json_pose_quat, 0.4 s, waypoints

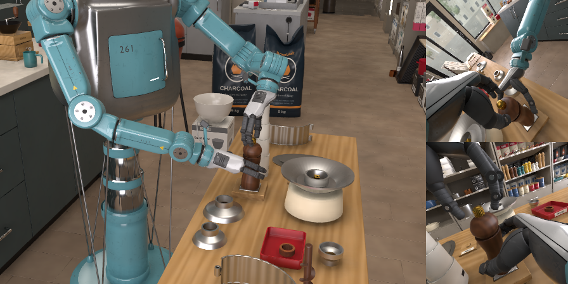R 492 134 862, 2 87 -49, 100 -1 2, 75, tips 15 2 124, 22 92 125, 4 92 125. L 492 136 957, 0 0 -100, -37 93 0, 50, tips 14 -14 124, 24 -79 125, 6 -79 125. Base. Camera 1386 -862 1490, -67 63 -38, 68 73 2
{"right": {"position": [0.492, 0.134, 0.862], "rotation": [0.348, -0.612, -0.610, -0.365], "gripper": 0.075, "thumb": [0.015, 0.002, 0.124], "index": [0.022, 0.092, 0.125], "middle": [0.004, 0.092, 0.125]}, "left": {"position": [0.492, 0.136, 0.957], "rotation": [0.003, -0.191, 0.982, 0.001], "gripper": 0.050, "thumb": [0.014, -0.014, 0.124], "index": [0.024, -0.079, 0.125], "middle": [0.006, -0.079, 0.125]}, "base": [0.000, 0.000, 0.000]}

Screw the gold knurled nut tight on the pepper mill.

{"right": {"position": [0.490, 0.066, 0.879]}, "left": {"position": [0.473, 0.128, 1.004], "rotation": [-0.001, -0.226, 0.974, 0.002], "gripper": 0.051, "thumb": [0.015, -0.014, 0.124], "middle": [0.006, -0.080, 0.125]}}
